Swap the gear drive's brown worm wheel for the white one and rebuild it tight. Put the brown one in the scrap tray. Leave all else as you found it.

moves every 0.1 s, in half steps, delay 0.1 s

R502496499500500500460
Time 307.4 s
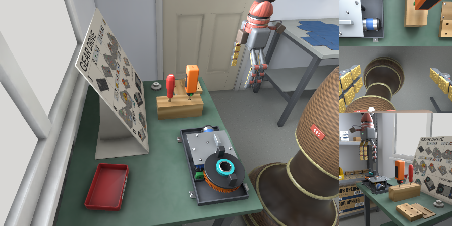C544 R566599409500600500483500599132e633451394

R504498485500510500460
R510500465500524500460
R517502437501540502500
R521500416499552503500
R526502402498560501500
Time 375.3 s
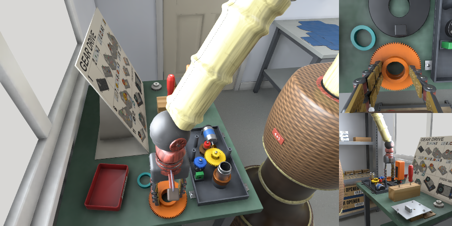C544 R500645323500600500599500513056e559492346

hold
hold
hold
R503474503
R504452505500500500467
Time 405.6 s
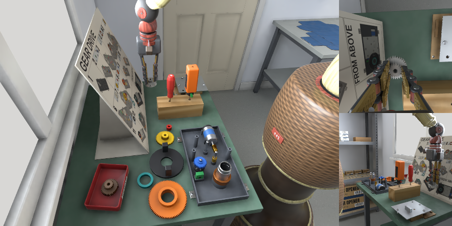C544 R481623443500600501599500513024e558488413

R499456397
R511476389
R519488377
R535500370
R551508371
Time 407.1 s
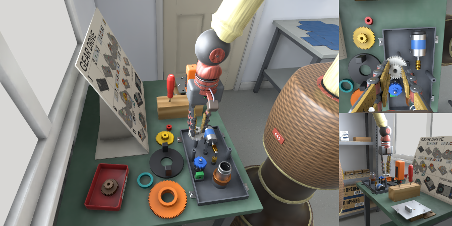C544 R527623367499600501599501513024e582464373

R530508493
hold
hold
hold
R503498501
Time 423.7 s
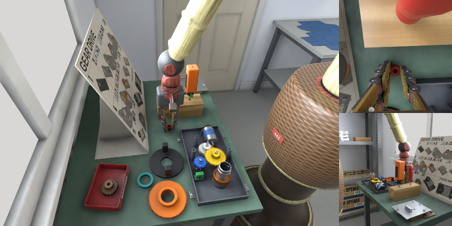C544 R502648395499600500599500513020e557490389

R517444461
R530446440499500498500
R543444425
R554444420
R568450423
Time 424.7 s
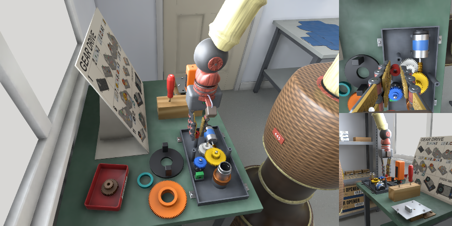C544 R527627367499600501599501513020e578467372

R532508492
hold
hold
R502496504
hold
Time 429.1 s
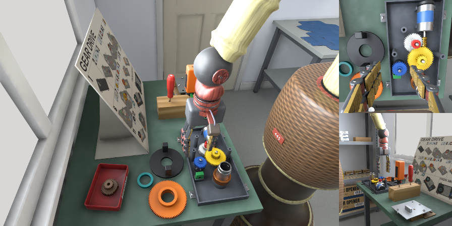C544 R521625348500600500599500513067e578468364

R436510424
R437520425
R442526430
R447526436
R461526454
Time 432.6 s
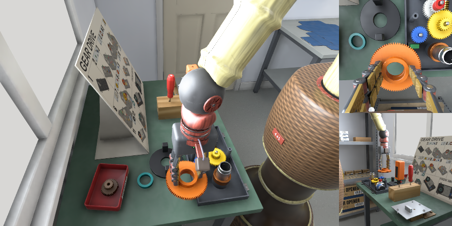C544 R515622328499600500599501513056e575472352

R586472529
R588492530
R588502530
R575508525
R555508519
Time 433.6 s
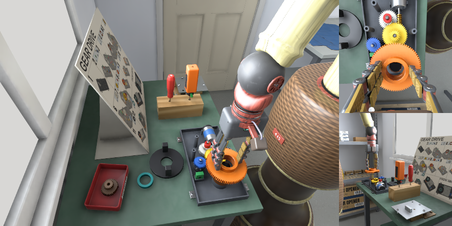C544 R542620336500600500599500513056e591461357

R503496503
R502498504
R502500504
R502502504
R502504504
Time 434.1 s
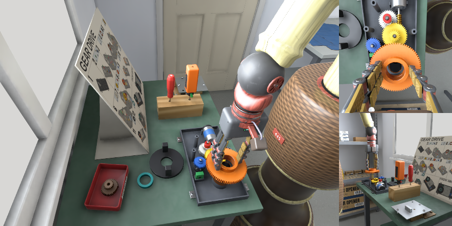C544 R543621336500600500599500513056e591461357

R502506504
R501506502
R501506502
R501506502
R503506503
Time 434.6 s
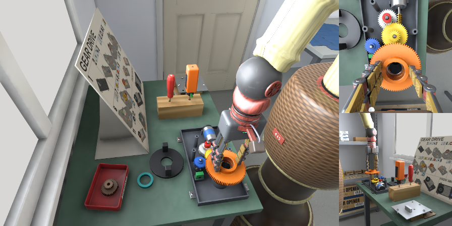C544 R542623336500600500599500513056e589462357

R503506503
R503506501
R501504502
R501502502
hold
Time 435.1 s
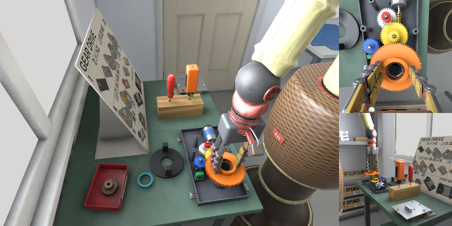C544 R543626336500600500599500513056e588464356

hold
hold
R502512504
R502528504
R503536501
R501530502500500500510
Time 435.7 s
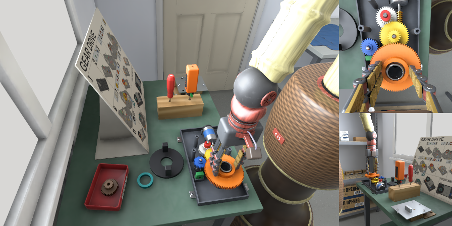C544 R543630337500600500599500513056e586466355

hold
hold
hold
hold
hold
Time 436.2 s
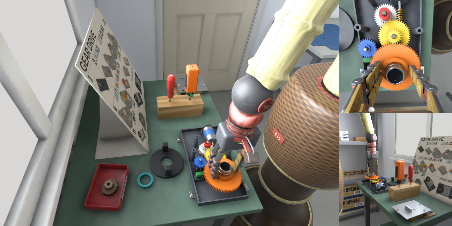C544 R542633337500600500599500513062e583469354

hold
hold
hold
R503470503
R503444503500500500460
R502426504501500502460
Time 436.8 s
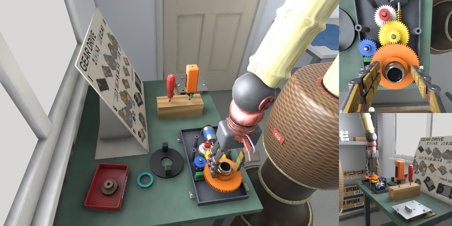C544 R542630336500600500599500513066e584468355

R506430508500500500460
R511450519
R516472535
R527492560500500500460
R537500580500500500500
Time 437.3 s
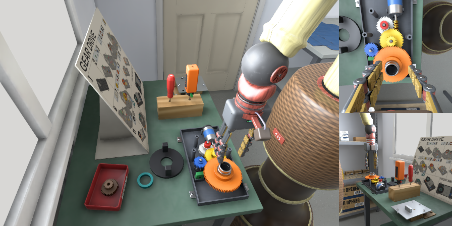C544 R545618341500600500599501513051e594458360

R546506605
R547506622
R545508631
R537508635
R529510636
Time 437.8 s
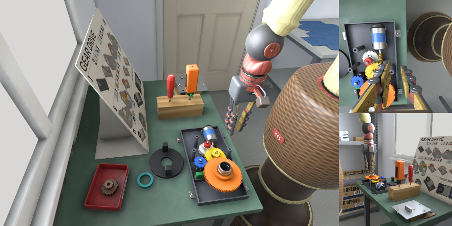C544 R556620370499600498599501513023e599456374

R523510637
R513510639
R505508641
R496510640e477514574
R489510639
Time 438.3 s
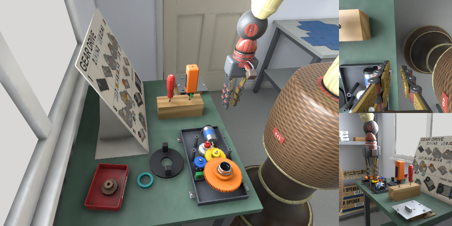C544 R560623405499600498599501513023e599457392

R477510638
R472510636
R464508633
R456508630
R446508628504500500500
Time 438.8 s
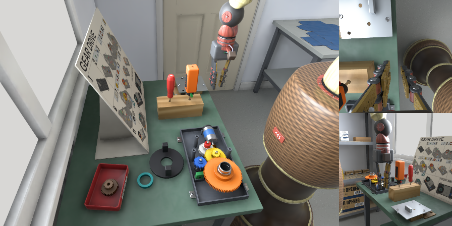C544 R553626439500600498599501513023e594463412

R444508622
R444508609
R450508589
R460512562
R474516540
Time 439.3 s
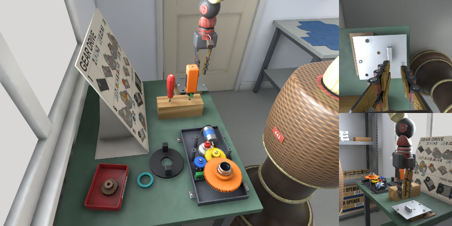C544 R540629467500600499599500513023e586473427

R487510519
hold
hold
hold
R502498499
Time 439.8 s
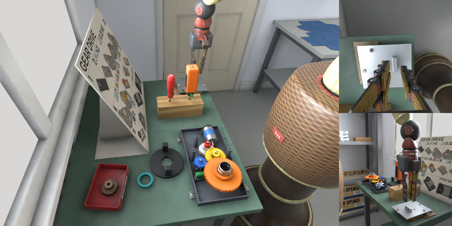C544 R537631471500600500599500513023e584477430

hold
R501498497
R500498496
hold
hold
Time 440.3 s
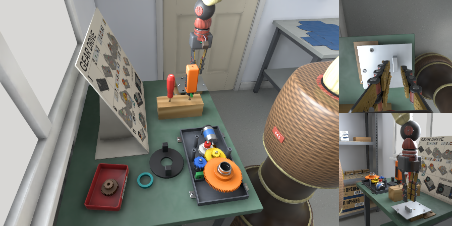C544 R537631470500600500599500513023e584477430

hold
R502510499
R502526499
R501538497
R499536498
R501530497
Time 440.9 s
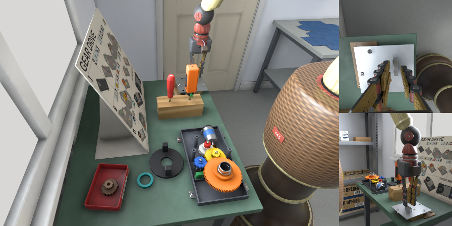C544 R537637470500600499599500513023e582481432

R502522499501500502478
R504512498
R504504498
R502498499
hold
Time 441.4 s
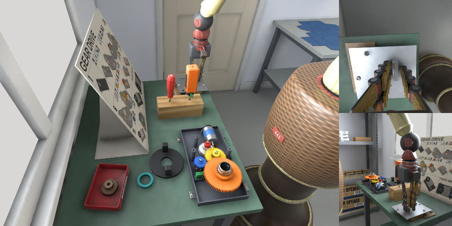C544 R537642470499600500599501513018e580485434

hold
hold
hold
hold
hold
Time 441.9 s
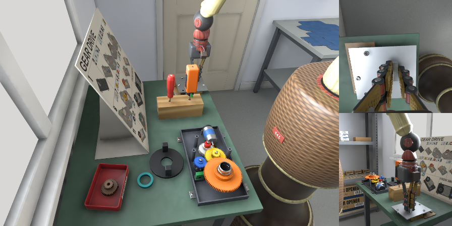C544 R537642470500600500599501513012e580485434

hold
R504494498
hold
hold
hold
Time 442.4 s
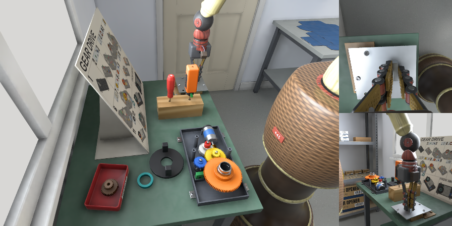C544 R537642470500600500599500513011e580485434

hold
R501470497
R504446498
R514438496
R532452492
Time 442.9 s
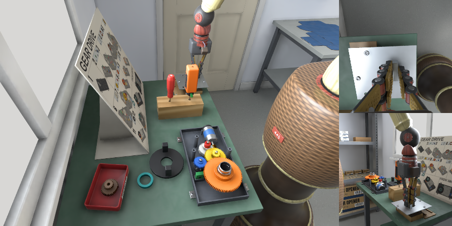C544 R537636470499600500599501513011e582481432

R553468487
R576480478
R604486463
R619484448
R620480430
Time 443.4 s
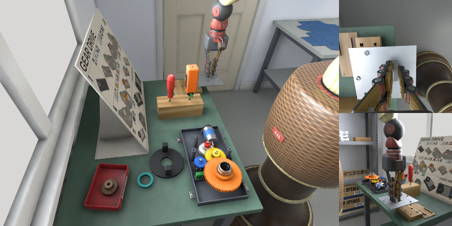C544 R555630465499600500599501513011e592471428

R609482415
R587484401
R562486390
R534484377
R512484367
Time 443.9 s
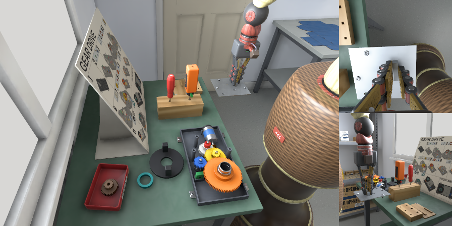C544 R578626440499600501599501513011e605461416

R488482363
R471482364
R453482368
R443482370
R433482372
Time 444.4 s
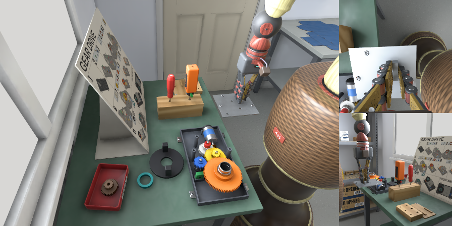C544 R571623406500600502599500513011e603455396

R427484375
R421484380
R419486385
R426488400
R436492417
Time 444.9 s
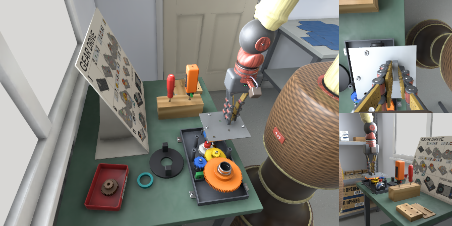C544 R552620376500600501599500513011e596456379

R453502440
R467514462
R483528482
R490536493
R500526500
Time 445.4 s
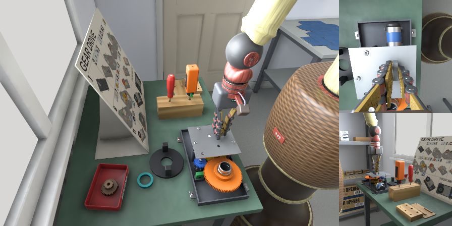C544 R543624364500600500599500513011e589460371

R498508501
R501496502
hold
hold
hold
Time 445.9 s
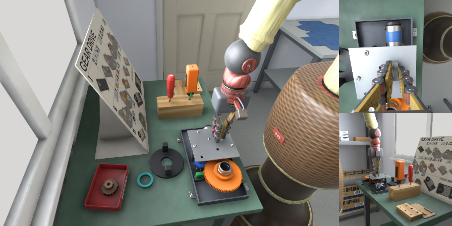C544 R543627364499600500599501513011e586462371

R499496503
R497496503
hold
R502496504
hold
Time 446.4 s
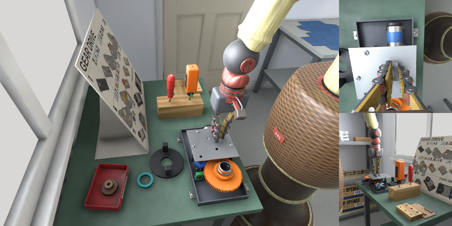C544 R542627365500600500599500513011e585463371

hold
hold
R501498502
R501500502500498500500
R503502501
R503502501
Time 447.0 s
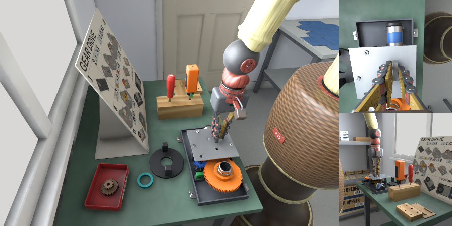C544 R543627365500600500599500513011e585463371

R503504501
R501506502
R501504502
R501500502
hold
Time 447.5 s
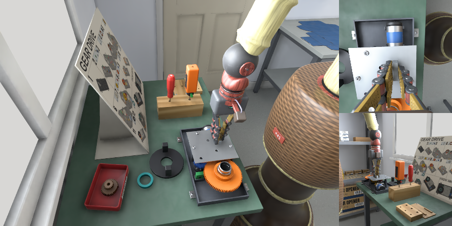C544 R543629365500600500599500514011e584464371

hold
hold
hold
R503496503
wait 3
R503504501
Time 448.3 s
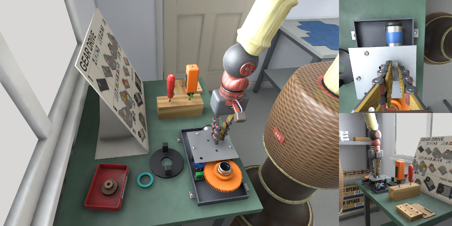C544 R543629365500600500599500514011e584464371

R503512501
R503510501
hold
hold
R501494502500500500510
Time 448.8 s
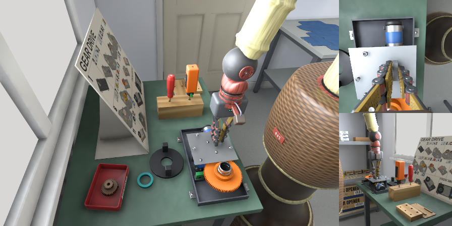C544 R543632365500600500599500514011e582466371

hold
hold
hold
hold
hold
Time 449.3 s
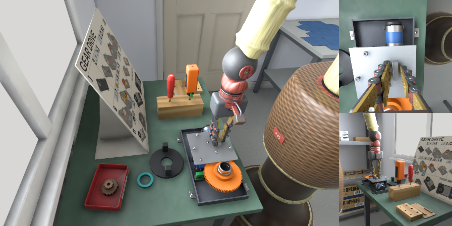C544 R543631365500600500599500514021e582466371

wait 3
R502474504500500500540
R500450509500496500540
R496434524498482501540
R494432540500468500540
R485426559500454500540
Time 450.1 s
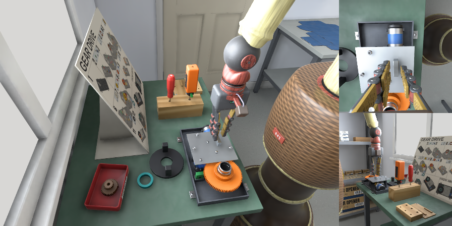C544 R543623367500600500598500519024e588460373

R481422570502446499540
R482420576502442499533
R482420576502440499500
R482418576502440499500
R481420575502440499500
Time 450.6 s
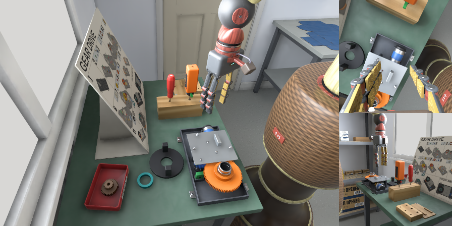C544 R539604383499600500580501561066e600450381

R482430572502444499500
R482444567502448499500
R483464569502446499500
R482482576502440499500
R483498583502436499500
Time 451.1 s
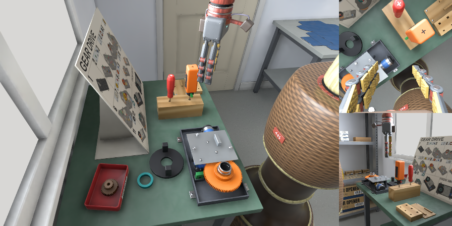C544 R534589401499600499541501591072e607446387

R481502583503434501500
R484502571503444501500
R489500553503458501500
R495498528503476501500
hold
